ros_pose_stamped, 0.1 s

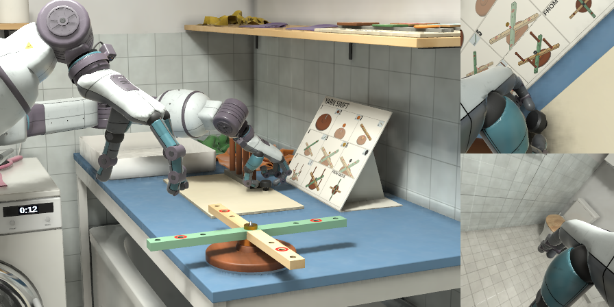R 640 -609 291, 0 0 -100, 87 -49 0, 119, tips 21 -14 152, 30 130 154, 6 130 155. L 870 463 20, -7 23 -97, -94 -34 -1, 28, tips 24 -25 133, 25 -92 135, 9 -54 93. Camera 795 -1773 547, -1 98 -19, 100 1 -1
right_pose: {position: {x: 0.6401, y: -0.6092, z: 0.2908}, orientation: {x: -0.863, y: -0.506, z: -0.003, w: 0.001}}
right_gripper: {position: 0.1190}
right_thumb: {thumb_x: 0.0213, thumb_y: -0.0136, thumb_z: 0.1519}
right_index: {index_x: 0.0299, index_y: 0.1296, index_z: 0.1536}
right_middle: {middle_x: 0.0057, middle_y: 0.1303, middle_z: 0.1545}
left_pose: {position: {x: 0.8703, y: 0.4630, z: 0.0201}, orientation: {x: -0.812, y: 0.570, z: 0.097, w: 0.074}}
left_gripper: {position: 0.0282}
left_thumb: {thumb_x: 0.0242, thumb_y: -0.0246, thumb_z: 0.1331}
left_index: {index_x: 0.0247, index_y: -0.0922, index_z: 0.1353}
left_middle: {middle_x: 0.0086, middle_y: -0.0542, middle_z: 0.0928}

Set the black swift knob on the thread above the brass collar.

right_pose: {position: {x: 0.6402, y: -0.6093, z: 0.2907}, orientation: {x: -0.863, y: -0.505, z: -0.003, w: 0.001}}
right_thumb: {thumb_x: 0.0212, thumb_y: -0.0135, thumb_z: 0.1519}
left_pose: {position: {x: 0.8703, y: 0.4629, z: 0.0201}, orientation: {x: -0.812, y: 0.570, z: 0.097, w: 0.074}}
left_gripper: {position: 0.0228}
left_thumb: {thumb_x: 0.0242, thumb_y: -0.0291, thumb_z: 0.1331}
left_index: {index_x: 0.0247, index_y: -0.0887, index_z: 0.1353}
left_middle: {middle_x: 0.0086, middle_y: -0.0542, middle_z: 0.0930}
